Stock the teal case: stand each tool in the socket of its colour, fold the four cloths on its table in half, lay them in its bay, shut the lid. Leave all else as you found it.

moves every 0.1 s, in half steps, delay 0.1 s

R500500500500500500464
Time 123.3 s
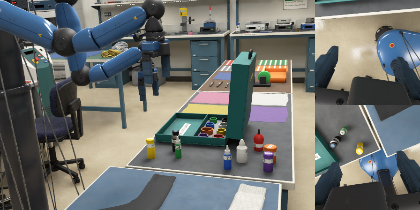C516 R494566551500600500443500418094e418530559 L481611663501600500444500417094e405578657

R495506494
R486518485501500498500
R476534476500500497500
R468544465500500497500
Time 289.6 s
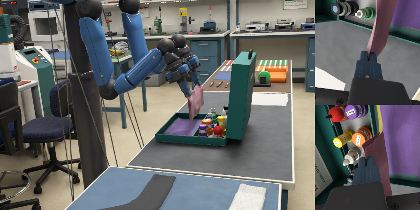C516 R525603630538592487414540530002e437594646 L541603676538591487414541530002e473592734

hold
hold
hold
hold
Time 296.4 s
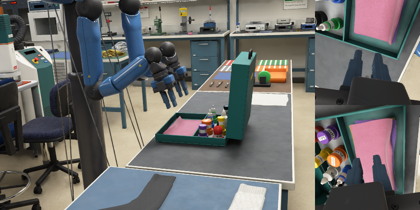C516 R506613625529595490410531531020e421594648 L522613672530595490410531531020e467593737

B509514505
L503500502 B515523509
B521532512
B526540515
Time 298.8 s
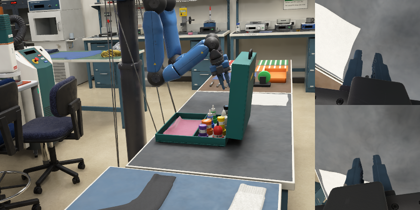C516 R579613697531595495406531514020e491594704 L586613745531595495406531514020e519593799

R525510517502502504500 L530510516502504504500
R531514522501504506500 L539514520501504506500
R541516529501504506500 L549516527501504506500
R549520534503504507500 L556518532503504507500
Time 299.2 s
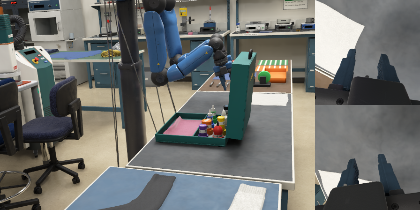C516 R585616701527596495405527517050e498594703 L593616749527596495405527517054e523593799

R556522539503506510500 L562522536503506510500
R559524541503506510500 L570524539503506510500
R562526544503506510500 L576526541503506510500
R565528546502508511500 L579526544502508511500
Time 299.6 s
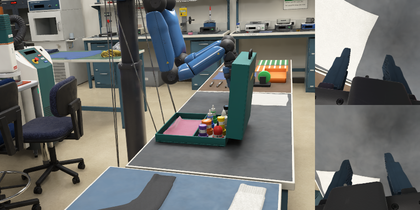C516 R597621709520598496404520521056e513592705 L608621757520598497404520521056e533590797

R569526548502508511500 L580526546502508511500
R569526548503506510500 L581526545503506510500
R567526547503506510500 L579528544503506510500
R567526547505508511500 L578528542503508510500
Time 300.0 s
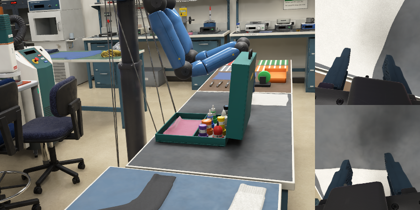C516 R613627720511599497404512527056e531586710 L626627767511599497404511527056e548584796

R567526547505508511500 L578526542503508510500
R565526546503506510500 L578526542503506510500
R559530541503506507500 L570530539501506508500
R550536537503506507500 L557536533503506507500
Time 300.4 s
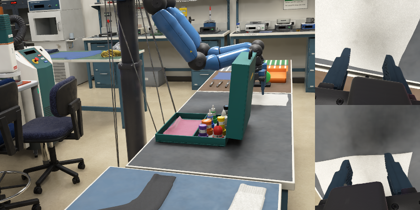C516 R627634730503600499405503532056e549574715 L643634776503600499405503532056e566573796

R535542527 L540542523
R520544517 L523544516500500500500
R510544510 L510542510500500500500
R507536507500500500500 L507536505
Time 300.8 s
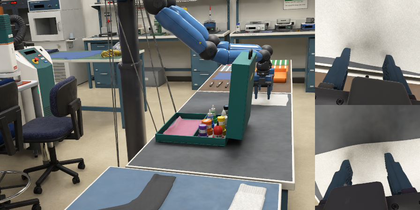C516 R634643735500600500406500534056e559564718 L651643781499600500406500534056e576564796

R504528505 L505528503
R503520502 L503518502
R502510501 L502508501
L499506502
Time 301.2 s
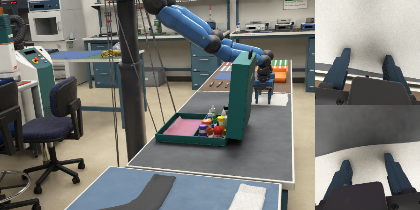C516 R635648736500600500406500534056e564558720 L652648782500600500406500534056e580559796

hold
hold
R497506500500500500497 L499506502500500500497
hold
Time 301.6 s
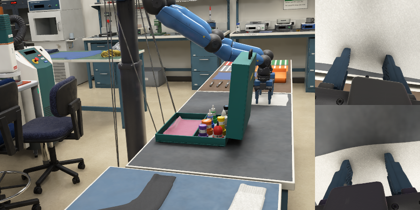C516 R635648736500600500406500534056e564559720 L652648782500600500406500534056e580559796

hold
R500506500500500500497
L500506500500500500497
R500506500500500500497
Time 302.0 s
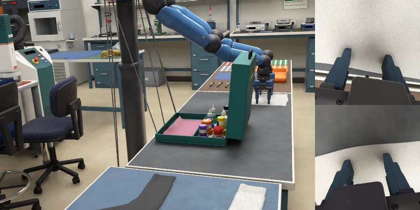C516 R635648736500600500406500534052e564559720 L652648782500600500406500534052e580559796

L500506500499500502497
R501506498500500500497
L500506500500500500497
R500506500500500500497 L499506502
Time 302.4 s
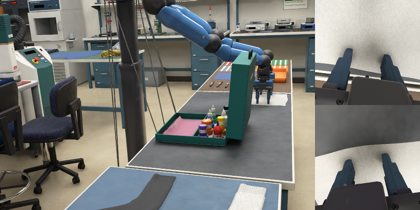C516 R635648736500600500406500534048e564559720 L652648782500600500406500534048e580559796

L499506502500500500497
R500506500500500500497
L500506500500500500497
R501506498500500500497
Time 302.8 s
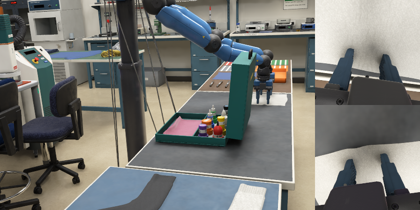C516 R635648736500600500406500534044e564559720 L652648782500600500406500534044e580559796

L500506500499500502497
R501506498500500500497
L500506500500500500497
R498506499500500500497
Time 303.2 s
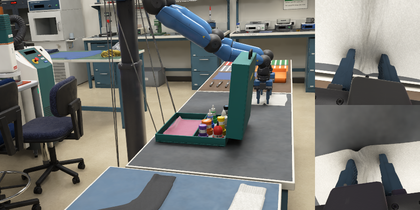C516 R635648736500600500406500534039e564558720 L652648782500600500406500535039e580559796

L499506502500500500497
R498506499500500500497
L500506500500500500497
R501506498500500500497 L500506500
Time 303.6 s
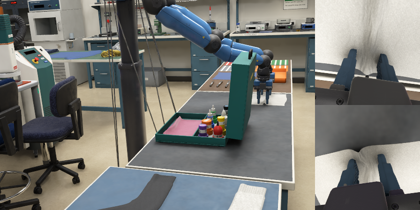C516 R635648736500600500406500535034e563559720 L652648782500600500406500535035e580559796

L500506500499500502497
R501506498500500500497
L500506500500500500497
R501506498500500500497
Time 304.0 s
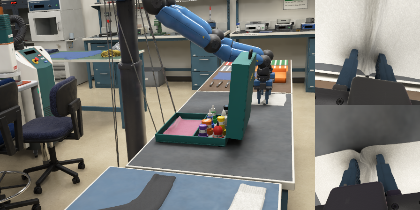C516 R635648736500600500406500535030e564559720 L652648782500600500406500535030e580559796

L497506500500500500497
R500506497500500500497
L500506500499500502497
R498506499500500500497
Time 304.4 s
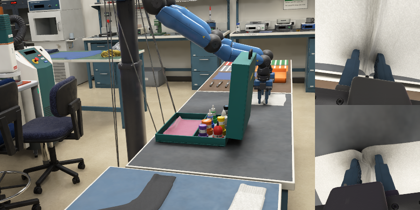C516 R635648736500600500406500535026e564559720 L652648782500600500406500535026e580559796

L500506500500500500497
R501506498500500500497
L498506499500500500497
R500506497500500500497
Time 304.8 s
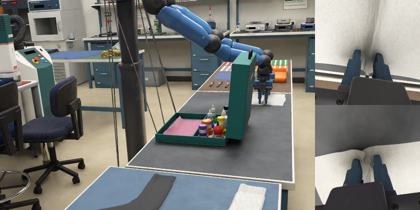C516 R635648736500600500406500535022e564559720 L652648782500600500406500535021e580559796

L500506500499500502497
R500506497500500500497
L500506500500500500497
R501506498500500500497
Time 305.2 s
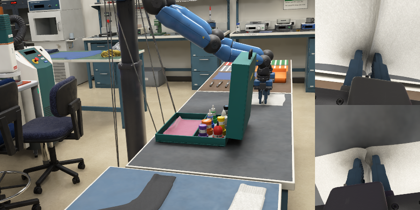C516 R635648736500600500406500535018e563559720 L652648782500600499406500535017e580559796

L497506500500500500497
R500506497500500500497
L500506500500500503497
R498506499500500500497
